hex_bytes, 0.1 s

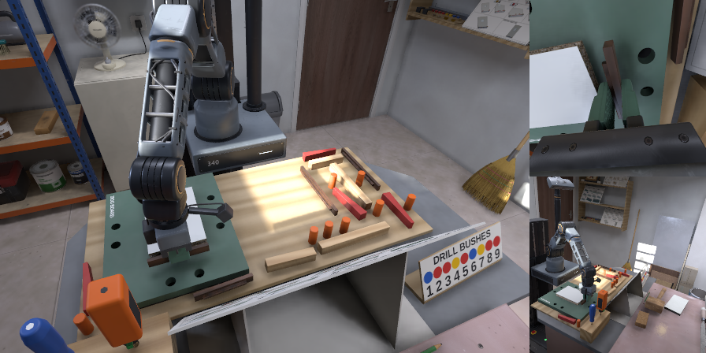R -165 502 377, 0 100 0, 35 0 -94, 13. Base. Camera 1420, 1 63 78, 100 -1 0

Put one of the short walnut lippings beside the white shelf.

8007FF83F800800800E73800800800
